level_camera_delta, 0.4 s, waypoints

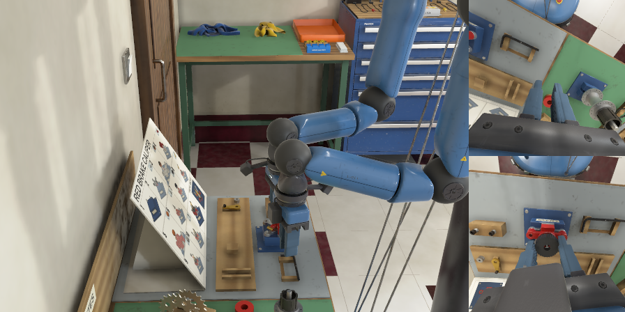R 110 788 1182, 0 100 0, 28 1 -96, 38. L 114 740 967, 0 100 0, 27 0 -96, 19. Base. Camera 881, 0 47 88, 100 1 0

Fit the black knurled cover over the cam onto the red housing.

R500506501500500500490 B500500500
